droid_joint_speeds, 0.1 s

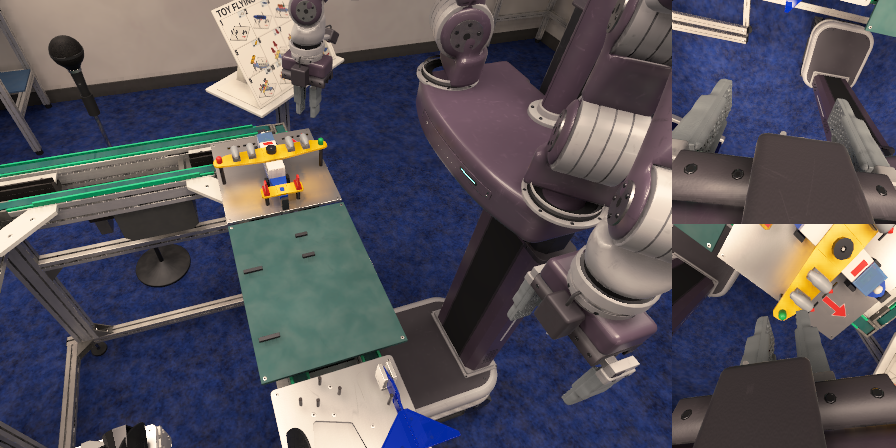R joints 17 14 20 123 0 23 -66, 343 -275 1138, 1 0 -100, 76 -65 0, 24. L joints 48 -11 33 111 0 46 -48, 251 399 1234, 0 0 -100, 0 -100 0, 94. Torso joints 908. Base. Camera 563 522 1685, -23 -62 -75, -95 32 3

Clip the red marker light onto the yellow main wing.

[0.01, -0.16, 0.04, 0.19, -0.14, -0.10, 0.34, 0.75, 0.01, 0.00, 0.00, 0.00, 0.00, 0.00, -0.01, 0.00, 0.000, 0.000, 0.000, 0.00]
